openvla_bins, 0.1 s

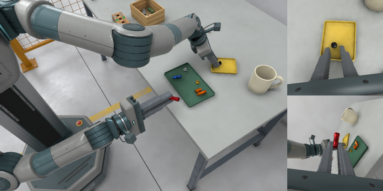R 84 7 743, 84 -44 32, 16 76 62, 12. L 327 -152 987, 61 43 67, 6 82 -58, 24. Camera 771, -8 -57 -82

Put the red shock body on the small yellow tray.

128 128 128 128 128 128 0 128 128 128 128 128 128 60
